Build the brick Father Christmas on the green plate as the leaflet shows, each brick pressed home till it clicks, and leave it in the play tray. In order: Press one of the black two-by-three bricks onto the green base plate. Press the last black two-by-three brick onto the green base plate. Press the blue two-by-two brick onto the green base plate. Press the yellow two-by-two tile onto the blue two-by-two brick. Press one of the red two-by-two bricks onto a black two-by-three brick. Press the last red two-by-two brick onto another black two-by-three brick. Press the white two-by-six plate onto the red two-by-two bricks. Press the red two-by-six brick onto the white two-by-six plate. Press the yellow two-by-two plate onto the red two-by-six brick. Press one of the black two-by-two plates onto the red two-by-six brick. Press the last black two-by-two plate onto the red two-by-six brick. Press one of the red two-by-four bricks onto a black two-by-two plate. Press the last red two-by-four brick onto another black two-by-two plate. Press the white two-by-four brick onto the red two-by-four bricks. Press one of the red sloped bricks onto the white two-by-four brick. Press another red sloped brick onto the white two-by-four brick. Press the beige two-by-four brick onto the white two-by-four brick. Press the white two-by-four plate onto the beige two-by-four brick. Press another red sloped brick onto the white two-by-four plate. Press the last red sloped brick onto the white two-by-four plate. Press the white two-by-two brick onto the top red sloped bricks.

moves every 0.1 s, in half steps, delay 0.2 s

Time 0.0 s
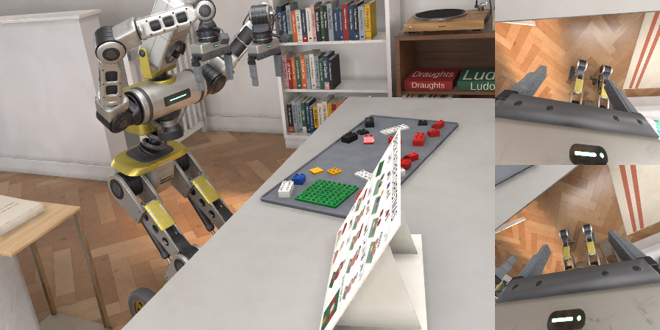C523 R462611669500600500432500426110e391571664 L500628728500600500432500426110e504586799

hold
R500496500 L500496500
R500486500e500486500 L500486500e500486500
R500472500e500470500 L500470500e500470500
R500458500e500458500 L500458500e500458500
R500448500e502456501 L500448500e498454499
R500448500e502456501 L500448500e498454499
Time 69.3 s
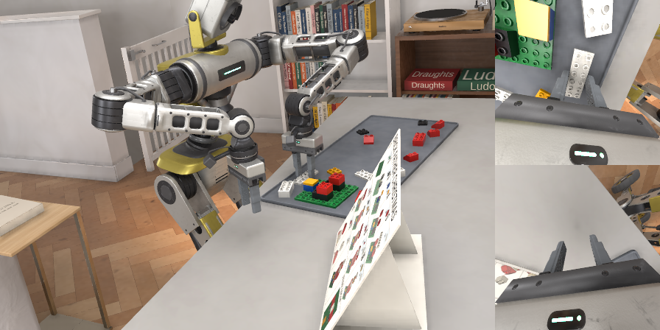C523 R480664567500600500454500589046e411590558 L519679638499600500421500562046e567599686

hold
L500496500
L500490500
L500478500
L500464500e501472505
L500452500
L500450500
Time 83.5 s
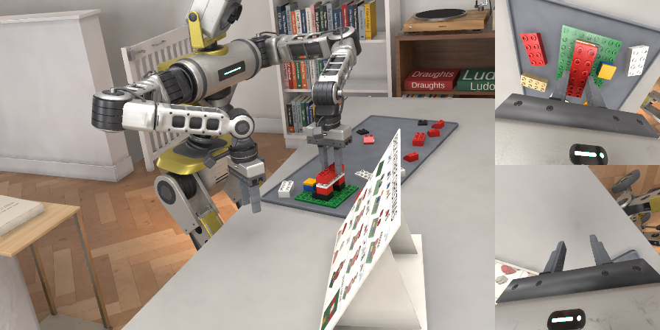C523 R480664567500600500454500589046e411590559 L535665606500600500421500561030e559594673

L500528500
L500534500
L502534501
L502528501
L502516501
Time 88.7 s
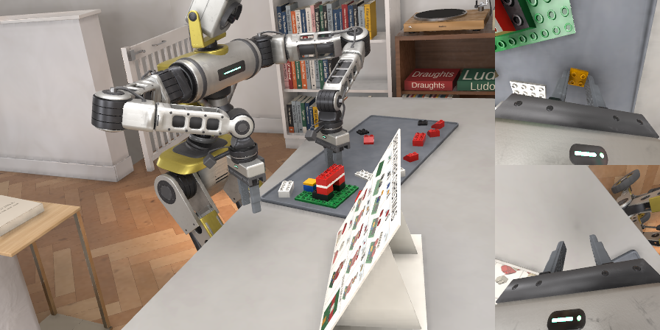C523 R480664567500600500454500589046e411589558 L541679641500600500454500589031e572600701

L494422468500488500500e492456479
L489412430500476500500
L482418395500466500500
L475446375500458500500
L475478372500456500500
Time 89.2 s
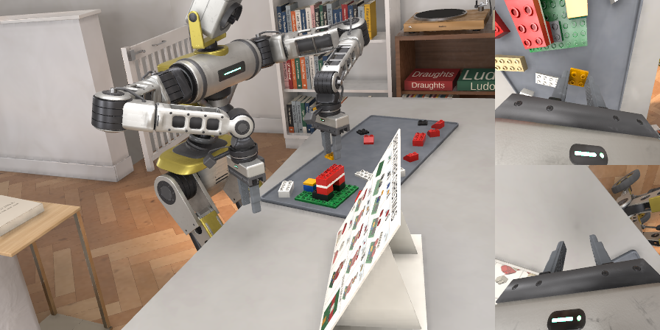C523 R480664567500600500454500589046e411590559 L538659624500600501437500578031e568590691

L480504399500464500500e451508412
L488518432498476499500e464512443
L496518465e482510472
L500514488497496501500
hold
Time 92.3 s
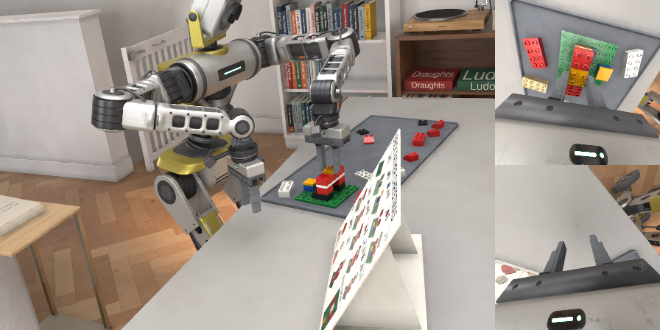C523 R480664567500600500454500589046e411590558 L534662604500600500421500561046e558594671

L500494500
L501484503
L511468513
L527452533500498500500
L549454558500496500500e534464563
L567472583500494500500
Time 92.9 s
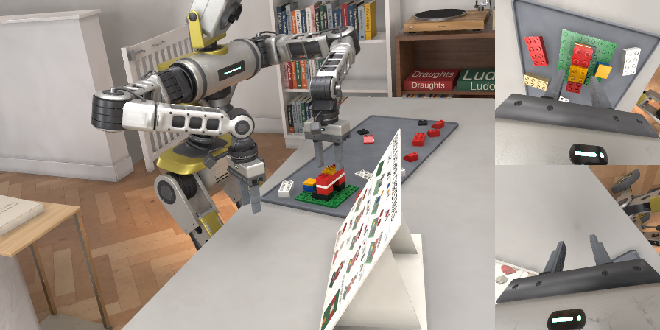C523 R480664567500600500454500589046e411590558 L536656608500600500421500561046e560590675

L577490596500494500500
L582500601502492501500
L582502601502492501500e530500609
L582500601502494501500e520498610
L582498601500494500500e512506608
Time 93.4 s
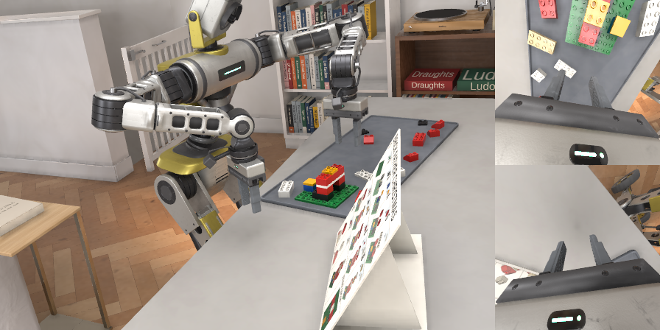C523 R480664567500600500454500589046e411590558 L556653632500600500417500556046e571588702

L582500601501492498500e504508605
L582502601501492498500e495506600
L583500599500494500500
L582500601502494501500
L582500601502492501500
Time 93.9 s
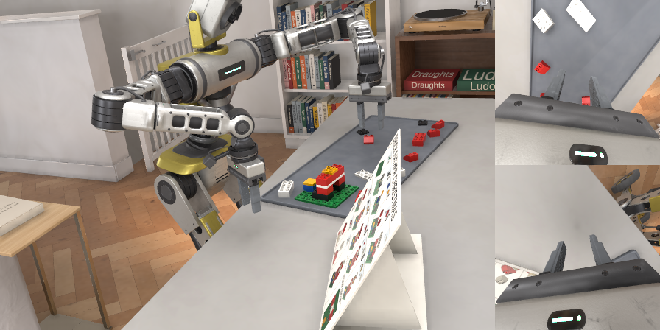C523 R480664567500600500454500589046e411590558 L576653656500600500414500551046e571589730

L582500601501492498500
L583500599501494498500
L582502601501494498500e478508552
L582502601500492500500e479502543
L583506599500492500500
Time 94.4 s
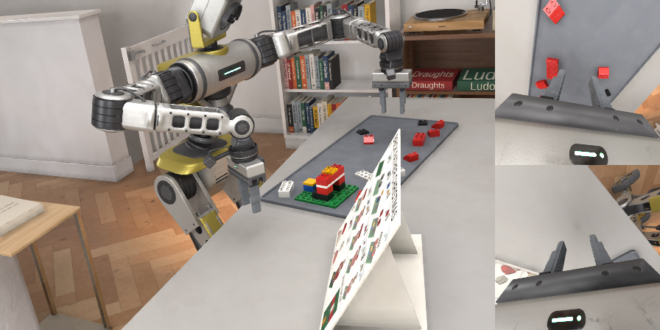C523 R480664568500600500454500589046e411590558 L598652683500600500411500546046e565594749

L583518599500492500500
L581536598501494498500
L577554596501494498500
L565562582501494498500
L546564556
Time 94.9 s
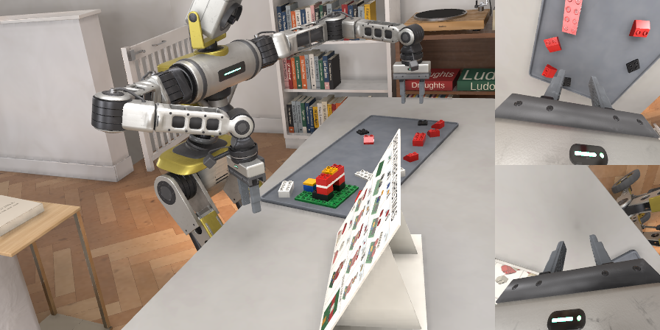C523 R480664567500600500454500589046e411590559 L621660712500600500408500539046e563597754

L526554530501498498500
L511536509
L502518501
hold
L500502500
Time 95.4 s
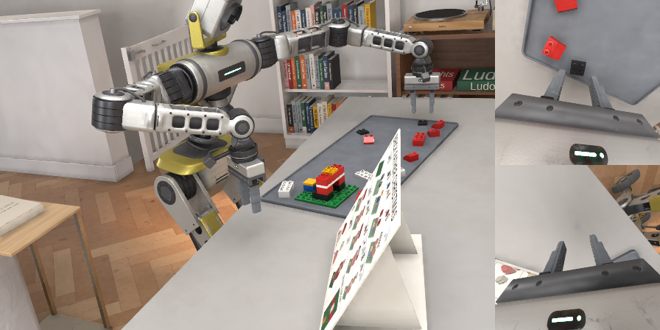C523 R480664567500600500454500589046e411590559 L628671720500600500407500537046e565600751

hold
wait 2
L499512497502492501500
L498526496502486501500
L498534499500490500500e507502492
L500534500
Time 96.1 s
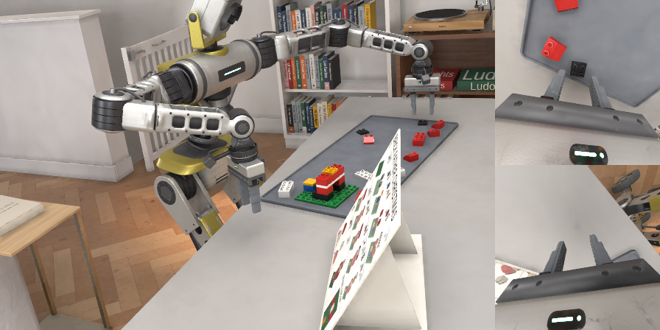C523 R480664567500600500454500589046e411590559 L628674720500600501405500532046e565601750

L500526500
L500518500
hold
hold
hold
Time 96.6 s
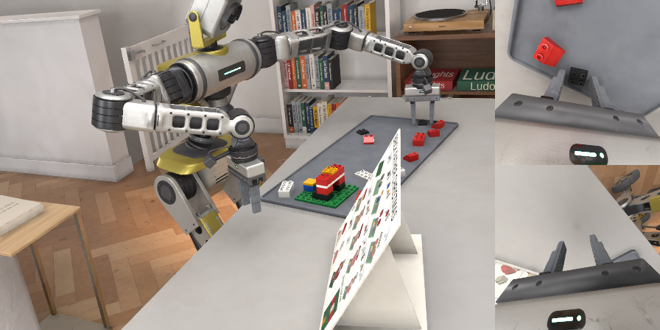C523 R480664567500600500454500589046e411590558 L628680720500600500405500531046e566602749

L500500500500500500460
L500500500500500500460
L500500500500500500460
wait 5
L498490499
L494474494
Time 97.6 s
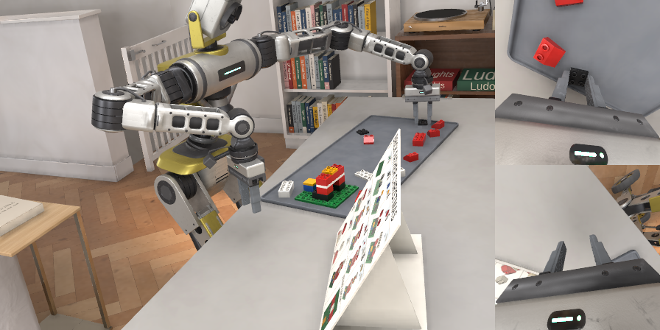C523 R480664567500600500454500589046e411590559 L628680720500600500405500531031e566602749

L481448474500502500500
L462426451500504500500
L439414423499506502500
L423418407499508502500
L417440398502510501500e502476492
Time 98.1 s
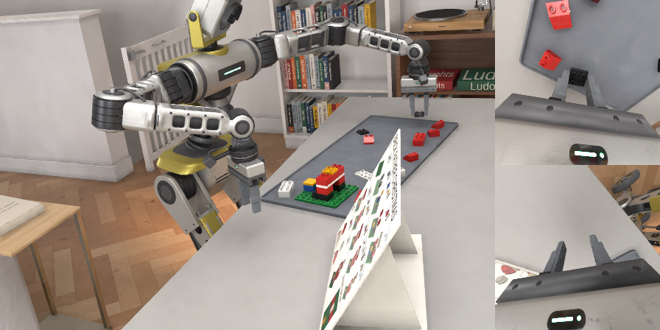C523 R480664568500600500454500589046e411590558 L620665710500600500406500533031e563598753

L415466397502510501500
L414486394499510502500
L415498397499510502500
L416500395499510502500
L416500395499508502500e524484433
